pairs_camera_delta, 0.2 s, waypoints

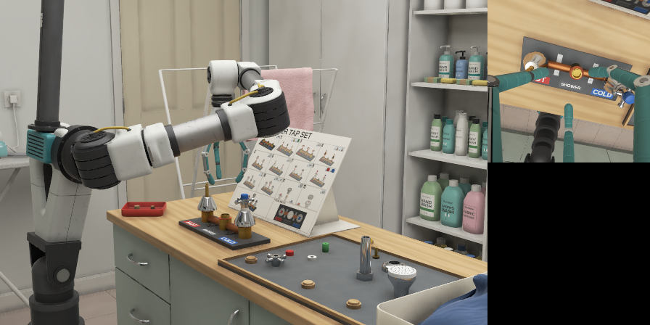R -58 45 1934, 1 98 18, 30 17 -94, 71, tips 0 -42 199, 36 21 199, -36 21 199. Base. Camera 1430, -1 -98 -18

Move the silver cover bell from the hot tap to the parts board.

position x=-42 y=-9 z=+51 rotation rx=+0.5 ry=+0.0 rz=+0.1 grip=+1 index index_x=+0 index_y=+0 index_z=+0 middle middle_x=+0 middle_y=+0 middle_z=+0 | base forward=+0 left=+0 turn_left=+0.0
